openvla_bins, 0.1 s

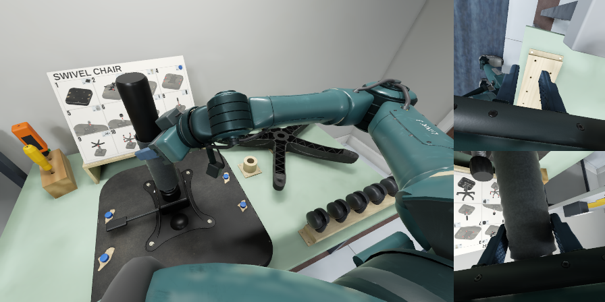R -160 -15 406, -79 17 59, -35 66 -67, 59. L -501 385 219, 0 72 69, -38 -64 67, 30. Base. Head -22 44. Camera 590, 0 -72 -69

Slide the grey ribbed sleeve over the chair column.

128 131 132 128 128 128 131 128 128 128 128 128 128 69 128 128 128 128 128
